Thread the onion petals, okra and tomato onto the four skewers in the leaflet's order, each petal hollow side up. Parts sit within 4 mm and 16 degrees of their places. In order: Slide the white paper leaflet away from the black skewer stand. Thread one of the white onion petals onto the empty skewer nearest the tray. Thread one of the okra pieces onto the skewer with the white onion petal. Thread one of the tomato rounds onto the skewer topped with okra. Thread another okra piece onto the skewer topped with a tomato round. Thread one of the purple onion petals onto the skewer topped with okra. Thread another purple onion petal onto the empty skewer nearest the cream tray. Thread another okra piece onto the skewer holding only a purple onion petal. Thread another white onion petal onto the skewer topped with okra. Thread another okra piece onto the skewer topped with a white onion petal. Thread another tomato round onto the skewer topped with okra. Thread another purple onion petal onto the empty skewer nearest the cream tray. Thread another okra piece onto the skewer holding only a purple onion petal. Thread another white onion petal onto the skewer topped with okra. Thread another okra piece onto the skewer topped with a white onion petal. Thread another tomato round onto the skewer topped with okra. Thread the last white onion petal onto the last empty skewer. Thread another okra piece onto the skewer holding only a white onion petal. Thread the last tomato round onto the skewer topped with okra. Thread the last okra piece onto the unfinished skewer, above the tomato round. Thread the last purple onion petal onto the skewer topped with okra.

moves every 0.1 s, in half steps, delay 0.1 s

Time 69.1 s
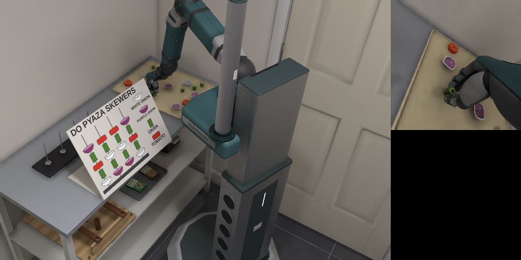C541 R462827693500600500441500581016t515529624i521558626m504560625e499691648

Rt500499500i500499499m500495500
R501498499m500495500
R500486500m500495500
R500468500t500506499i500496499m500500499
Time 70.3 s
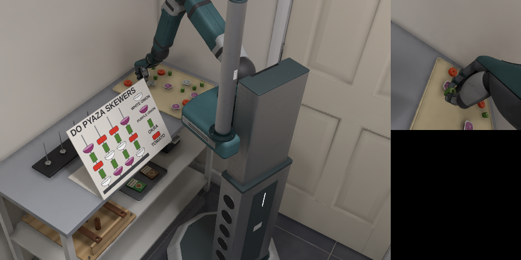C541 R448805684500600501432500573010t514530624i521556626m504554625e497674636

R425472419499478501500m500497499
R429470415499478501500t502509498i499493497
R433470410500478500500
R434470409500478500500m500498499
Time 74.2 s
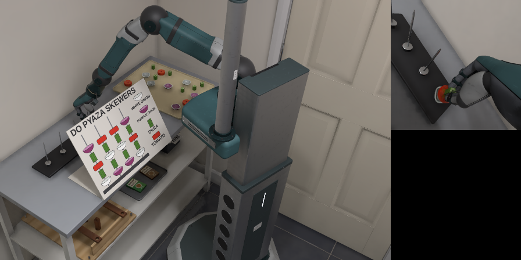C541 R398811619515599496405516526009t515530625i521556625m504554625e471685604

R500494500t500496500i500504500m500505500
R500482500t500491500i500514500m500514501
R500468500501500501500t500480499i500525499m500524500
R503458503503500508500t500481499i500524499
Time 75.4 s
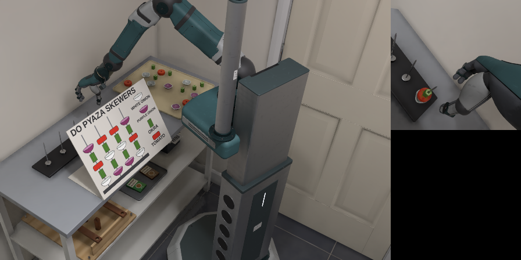C541 R403791627500600500405500532062t515508625i521585625m504585625e482668605

R553520596500520500500
R556528598500520500500
R556530598500522500500
R556534598500522500500
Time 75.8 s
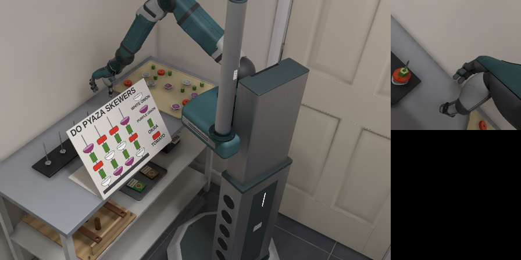C541 R413794646500600500411500545062t515508625i521585625m504585625e486669614

R557536597501520499500
R556538598501520499500
R557538597500520500500
R556540596500520500500
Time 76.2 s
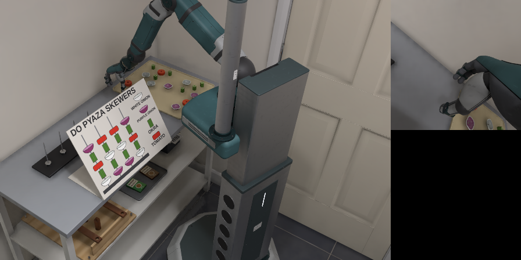C541 R425802666500600500419500558062t515508625i521585625m504585625e488674625

R556540596501520501500
R554544594501520501500
R554548591500518500500
R548548580500516500500
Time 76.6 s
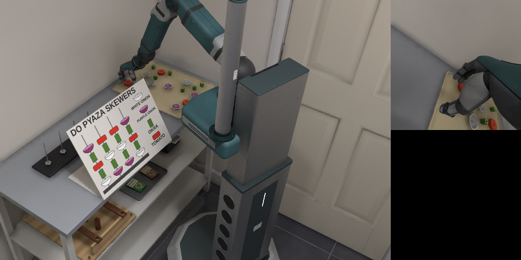C541 R436810685500600500429500570062t515508625i521585625m504585625e491682636

R541544568500514500500
R529534546501508501500
R518524528503504500500
R509512514
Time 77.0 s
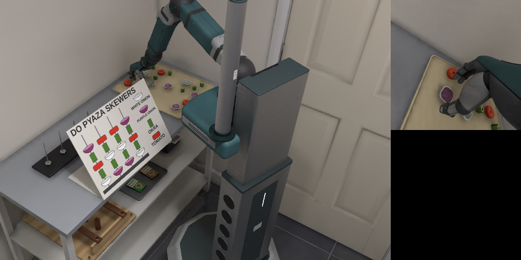C541 R444819699500600500436500577062t515508625i521585625m504585625e494691645

R504504504
hold
hold
R497506503t501507500i500494500m500495500
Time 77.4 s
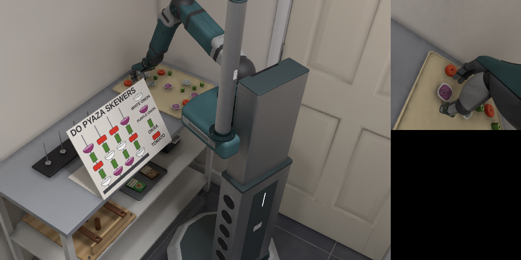C541 R445821700500600500436500577062t515508625i521585625m504585625e495693646

R496516504
R493524504m500495500
R494526503t500504500i500495500m500495500
R496524502t500504500i500495500m500495500
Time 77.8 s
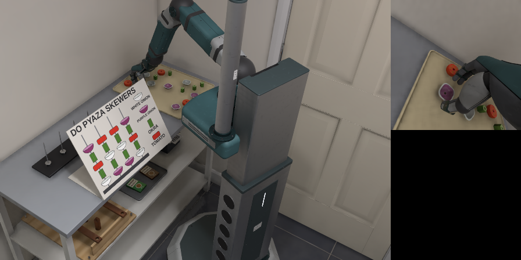C541 R444824701500600500436500577051t515514625i521580625m504581625e494696646

R499520501i500495500m500495500
R500514500t500504500i500495500m500495500
R500508500t500504500i500496500m500495500
Rt500504500i500496500m500495500
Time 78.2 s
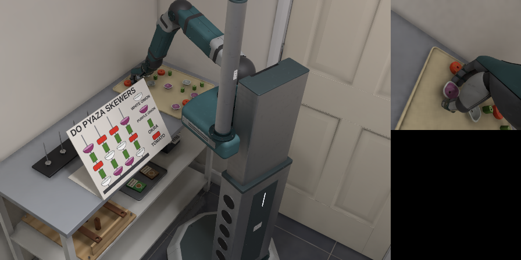C541 R443828701500600500436500577041t515518625i521574625m504575625e493700647

Rt500504500i500496500m500495500
Rt499500500i500501500m500495500
Rt500502500i500499500m501500500
Rt500506499i500497500m500500499
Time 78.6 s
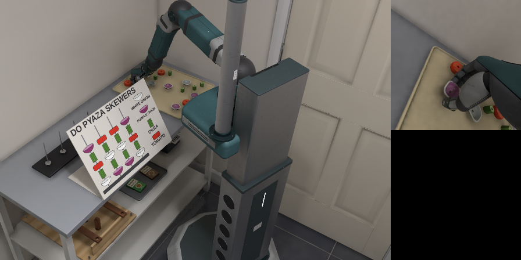C541 R443829701500600500436500577036t515520625i521571625m504570626e493700647

Rt500509498i500495499m500499499
R500498500t500505499i500496500
R500486500i500496499
R500470500t501504499i500495499
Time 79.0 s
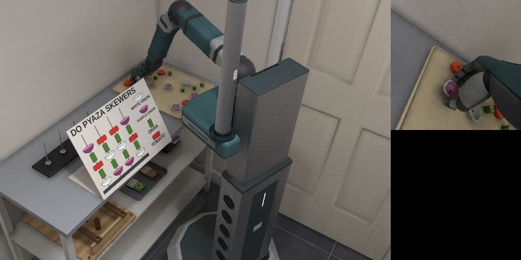C541 R443829701500600500436500577032t515523624i521571625m504569625e493700647

R497450494500500500500t501505499
R492436485500498500500t501506499
R485432469500494500500
R474438454499490499500
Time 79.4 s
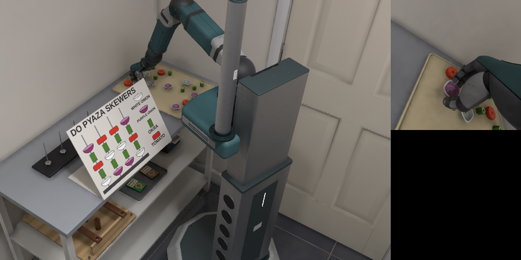C541 R443819700500600500436499576032t515522624i521570625m504569625e494692645

R464446436499488499500t500507499i500495499m500498500
R458452422500484500500t501508499i500494499
R453460413500482500500
R450466410499482499500t501509499
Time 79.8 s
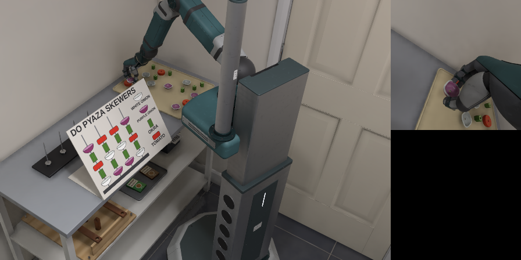C541 R436808688500600501429499570031t515523624i521570625m504568625e493681636

R449470408499482499500
R447470407500480500500
R448470406500480500500i499493498
R448472406500480500500
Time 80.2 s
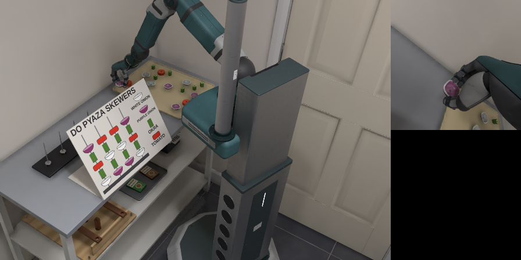C541 R426801669500600500420500560031t515523624i521570625m504568625e489674626

R448474406500480500500
R447474404499480501500
R447474404497480500500
R450478404499480499500
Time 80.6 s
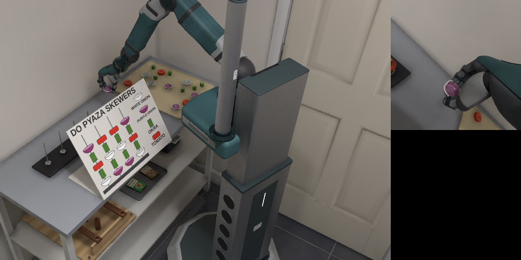C541 R415795650500600501412499547031t515523625i521570625m504568625e486670616

R450482404500480500500
R448488406500480500500
R454496414500482500500
R462506426499486501500
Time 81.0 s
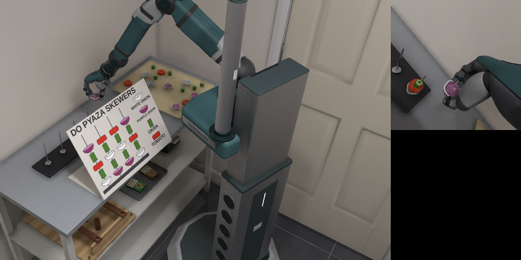C541 R405791631500600500406500534031t515523625i521570625m504568625e483668606

R473512450499492501500
R486516471500494500500
R495512487
hold
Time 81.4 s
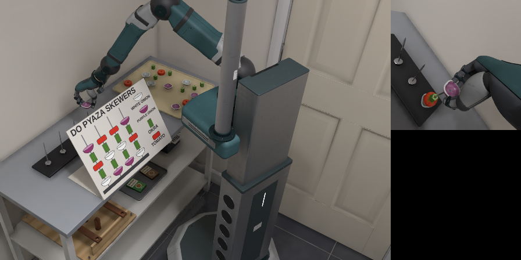C541 R399793620500600500404500527031t515523625i521570625m504568625e480671602

hold
hold
R500504500
R500510500
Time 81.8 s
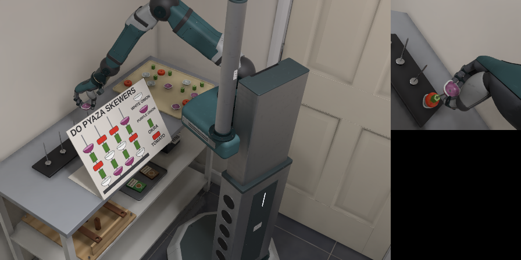C541 R399794620500600500403500526031t515523625i521570625m504568625e479671602

R500516500
R500518500499502499500
R499522501498502496500
R499526501498500490500
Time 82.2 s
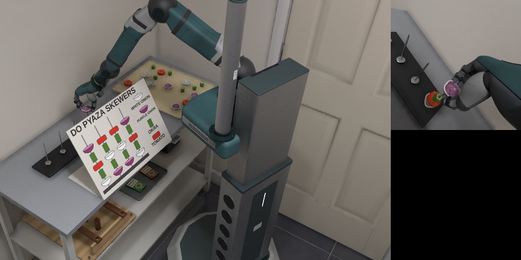C541 R399797620501600499404501527031t515523625i521570625m504568625e478673602

R496530502495500485500
R496530502495500482500t500508498i500494499m501498499
R496530502495500485500
R499528501498500490500
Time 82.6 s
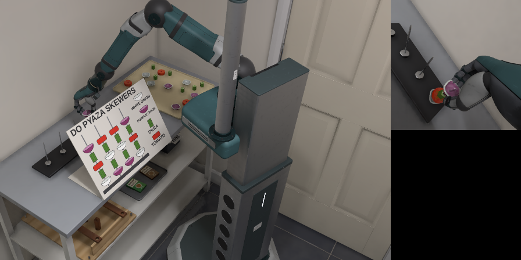C541 R399804620512599497404512526031t515523624i521570625m504568625e475678603

R499520501498500496500
R500514500t501506499i500496499
hold
hold
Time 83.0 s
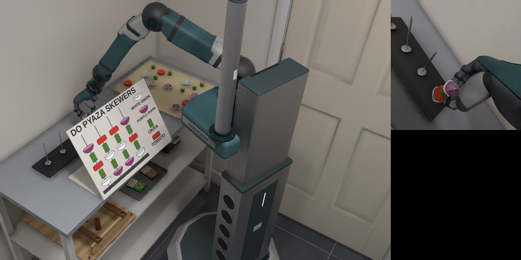C541 R399808620515599496405516526031t515523624i521570625m505568625e473682604

hold
Rt500503500i500498500m500499500
R500498500t499500500i500500501m500499500
R500496500t500498500i500502500m500502500
R500494500t500496500i500504500m500505500
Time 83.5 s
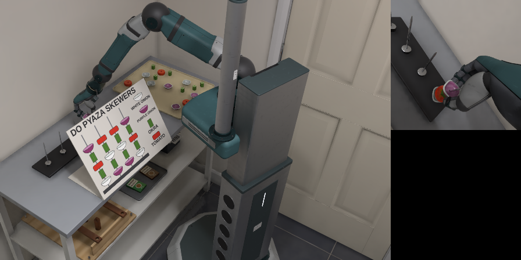C541 R398808620515599496405515526032t515522625i521571625m505568625e472682604

R501482501502500504500t500490500i500511500m500513500
R504464501502500510500t500487500i500514500m500516500
R512440505505502518500t500490500i500510500m500512500
R519422512508502524500
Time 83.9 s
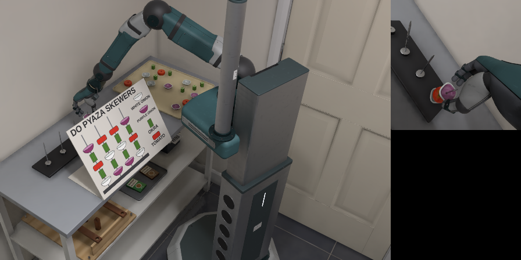C541 R399804620512599497404512527052t515513625i522580626m505580625e474679603

R533424526506506517500
R547436541502510507500
R563452556500514500500
R575464567499518499500
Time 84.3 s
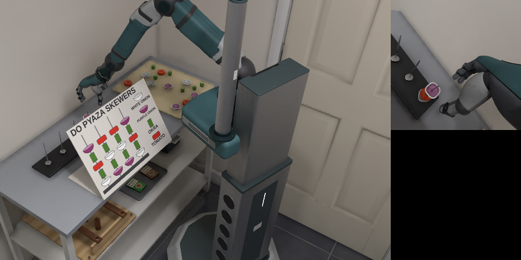C541 R405789625499600500405499531062t515508625i522585626m505585625e484666603

R582472573499520499500
R583476578499520499500
R585480579501522499500
R586486578501522499500
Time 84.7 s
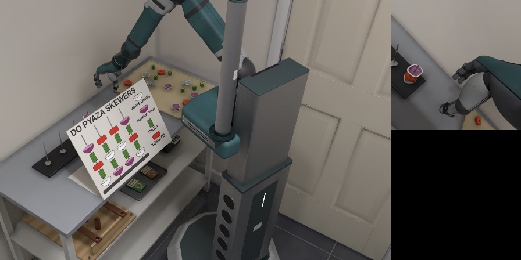C541 R421782639499600500410500544062t515508625i522585626m505585625e495658608

R590494573501522499500
R594502569500524497500
R598514562499524499500
R601526553500522500500
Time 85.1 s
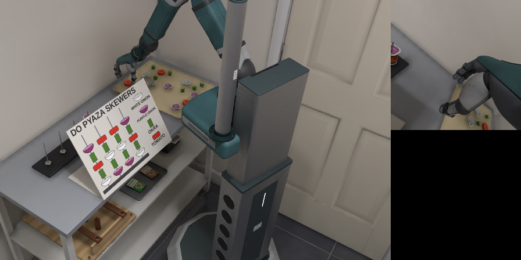C541 R439780653499600500418500558062t515508625i522585626m505585625e504653613

R602536543501522499500
R603544536501522499500
R602552529501522499500
R598558523501520499500
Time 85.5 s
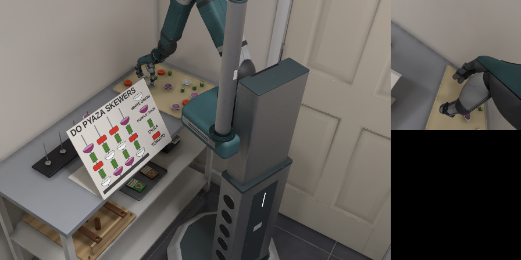C541 R459787662499600500429500570062t515508625i522585626m505585625e508654620

R597564519501520499500
R595568518499522499500
R587574515499520499500
R574578514501518499500
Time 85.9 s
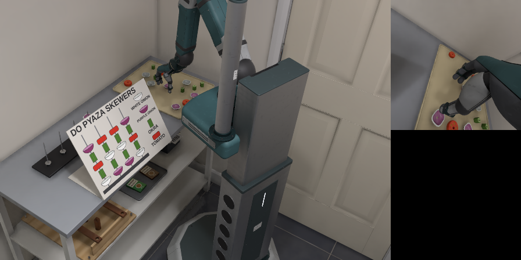C541 R479800666500600500441500580062t515508625i522585626m505585625e509661632

R551578509501512499500
R530572506500508500500
R516554504
R507536501
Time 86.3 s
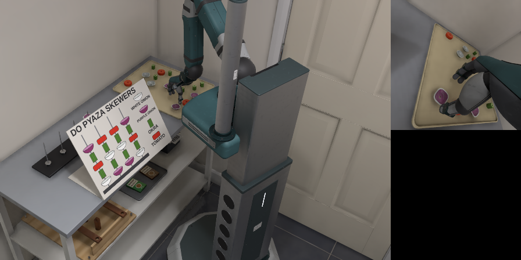C541 R490816667500600499449500586062t515508625i522585626m505585625e508675645

R501518501
hold
hold
hold
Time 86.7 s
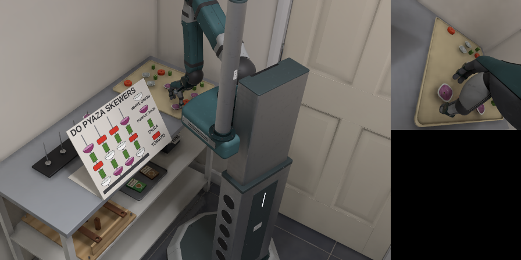C541 R491821668500600500449500586062t515508625i522585626m505585625e507680648

R499506501t500505500i500495500m500495501
R496516504
R496524504501498499500t500505500
R497526506t500504500i500495500m499495500
R497524503500500500500t500504500i500495500m499494500
